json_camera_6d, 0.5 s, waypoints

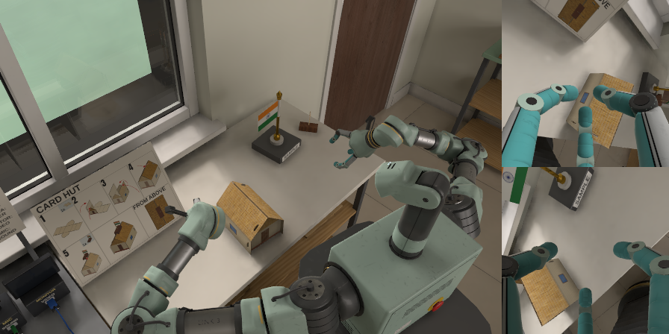R 302 -51 1433, -46 22 86, 56 82 10, 75, tips 0 -45 147, 39 22 147, -39 23 147. L -149 150 1240, -18 9 98, -22 -97 5, 22, tips 0 19 147, 16 -9 146, -17 -10 147. Base. Camera 1239, 0 -69 -72
{"right": {"position": [0.302, -0.051, 1.433], "rotation": [0.683, -0.529, 0.503, 0.564, 0.820, 0.096], "gripper": 0.075, "thumb": [0.000, -0.045, 0.147], "index": [0.039, 0.022, 0.147], "middle": [-0.039, 0.023, 0.147]}, "left": {"position": [-0.149, 0.150, 1.240], "rotation": [-0.959, 0.207, -0.194, -0.220, -0.974, 0.049], "gripper": 0.022, "thumb": [0.000, 0.019, 0.147], "index": [0.016, -0.009, 0.146], "middle": [-0.017, -0.010, 0.147]}, "base": [0.000, 0.000, 0.000]}

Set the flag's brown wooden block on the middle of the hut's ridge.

{"right": {"position": [0.301, -0.051, 1.432], "rotation": [0.683, -0.529, 0.504, 0.564, 0.820, 0.096], "gripper": 0.075, "thumb": [0.000, -0.045, 0.147], "index": [0.040, 0.022, 0.147], "middle": [-0.039, 0.023, 0.147]}, "left": {"position": [-0.149, 0.151, 1.240], "rotation": [-0.959, 0.206, -0.194, -0.220, -0.974, 0.050], "gripper": 0.023, "thumb": [0.000, 0.019, 0.146], "index": [0.016, -0.008, 0.146], "middle": [-0.017, -0.010, 0.147]}, "base": [0.006, -0.072, 0.286]}
